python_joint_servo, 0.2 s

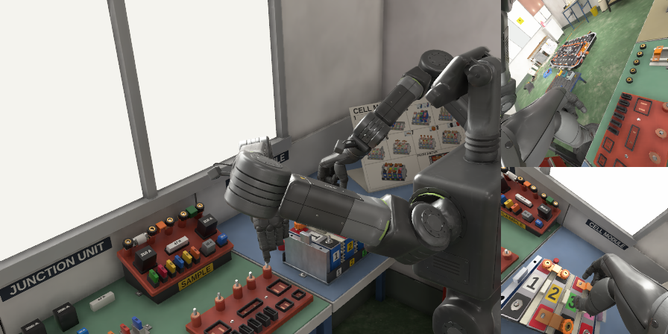R joints 121 23 -105 123 73 -75 107, 404 -7 1039, -1 10 -99, 100 -3 -1, 23, tips 15 20 124, 15 73 126, 7 44 74, -10 40 66, -21 39 59. L joints 138 50 -133 110 122 -112 -167, 329 332 1055, 0 0 -100, 83 -56 0, 20, tips 15 -22 124, 15 -71 126, 7 -43 74, -10 -40 66, -22 -39 59. Torso joints 288. Base. Camera -412 1020 1724, 68 -61 -41, -69 -72 -8
right.servo_j([2.114, 0.399, -1.837, 2.139, 1.268, -1.312, 1.874])
right.gripper.move(0.023)
right.move_thumb(0.015, 0.020, 0.124)
right.move_index(0.015, 0.073, 0.126)
right.move_middle(0.007, 0.044, 0.074)
right.move_ring(-0.010, 0.040, 0.066)
right.move_little(-0.021, 0.039, 0.059)
left.servo_j([2.403, 0.864, -2.325, 1.924, 2.138, -1.956, -2.915])
left.gripper.move(0.020)
left.move_thumb(0.015, -0.022, 0.124)
left.move_index(0.015, -0.071, 0.126)
left.move_middle(0.007, -0.043, 0.074)
left.move_ring(-0.010, -0.040, 0.066)
left.move_little(-0.022, -0.039, 0.059)
torso.move(0.288)
base.move(0.000, 0.000, 0.000)

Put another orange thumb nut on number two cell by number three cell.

right.servo_j([2.075, 0.466, -1.830, 2.120, 1.238, -1.188, 1.678])
right.gripper.move(0.024)
right.move_middle(0.006, 0.044, 0.074)
left.servo_j([2.401, 0.864, -2.325, 1.924, 2.137, -1.954, -2.915])
left.move_index(0.015, -0.072, 0.126)
left.move_little(-0.021, -0.039, 0.059)
